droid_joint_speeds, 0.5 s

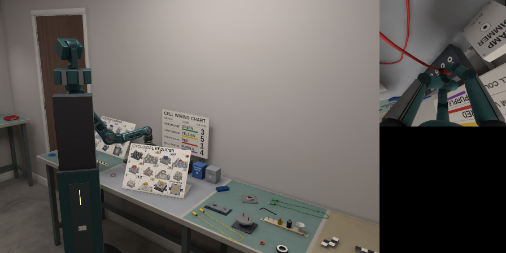R joints 81 27 75 -15 -97 -33, 152 -541 954, 21 -58 -79, 63 -53 56, 17, tips 0 22 125, 13 8 156, -11 6 153. Torso joints 812. Base. Camera -1899 -174 1805, 92 -26 -28, -27 -96 3

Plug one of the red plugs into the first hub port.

[0.01, 0.12, -0.41, -0.03, 0.27, -0.16, 0.99, 0.000, 0.000, 0.000, 0.000, 0.000, 0.000, 0.000, 0.000, 0.000, 0.000, 0.000, 0.000, 0.000]
